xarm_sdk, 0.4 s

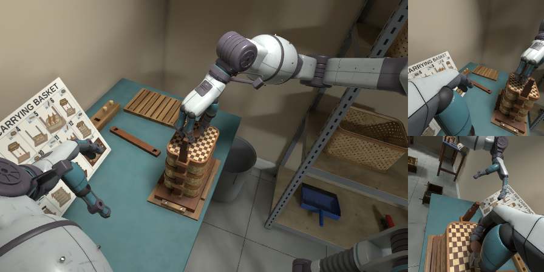R 598 -129 230, -1 0 -100, 59 80 -1, 20, tips 20 38 153, 34 79 154, 9 78 154. L 742 133 255, -47 -35 -81, -61 79 0, 119, tips 21 26 145, 30 -142 146, 5 -143 148. Base. Camera 487 456 795, 10 -71 -69, -95 -28 15
right.set_servo_cartesian([598.2, -129.1, 230.3, -179.5, -0.4, 143.5])
right.set_gripper_position(146)
right.move_thumb(20.2, 37.7, 152.8)
right.move_index(34.2, 79.4, 154.5)
right.move_middle(9.4, 77.8, 153.7)
left.set_servo_cartesian([741.8, 133.4, 255.5, 179.9, -35.9, -142.6])
left.set_gripper_position(850)
left.move_thumb(21.4, 25.9, 144.9)
left.move_index(29.9, -141.7, 146.3)
left.move_middle(5.5, -142.6, 147.5)
base.move(0.0, 0.0, 0.0)

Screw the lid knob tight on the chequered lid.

right.set_servo_cartesian([596.4, -126.9, 230.4, -180.1, 0.0, 98.9])
right.set_gripper_position(41)
right.move_thumb(22.2, 47.9, 150.3)
right.move_index(32.9, 73.2, 152.8)
right.move_middle(9.2, 74.3, 152.5)
left.set_servo_cartesian([742.2, 133.7, 255.5, 179.9, -35.9, -142.6])
left.move_thumb(22.0, 25.6, 145.0)
left.move_index(29.9, -141.9, 146.0)
left.move_middle(6.0, -141.8, 147.7)
base.move(-0.2, 0.0, 0.0)
